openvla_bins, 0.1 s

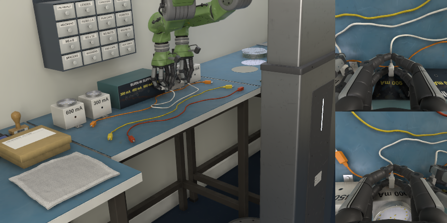R 70 -136 1684, 6 99 15, -63 16 -76, 0, tips 19 -1 147, 18 9 148, -18 13 146, -18 -11 145. L -10 -100 1603, 7 94 33, -70 29 -66, 0, tips 18 5 147, 18 -5 147, -18 -11 146, -18 12 146. Base. Camera 1248, -7 -94 -34

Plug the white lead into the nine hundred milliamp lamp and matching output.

128 128 128 128 128 128 0 128 128 128 128 128 128 128 128 128 128 128 128 128 128 128 128 128 128 1 128 128 128 128 128 128 128 128 128 128 128 128 128 128 128
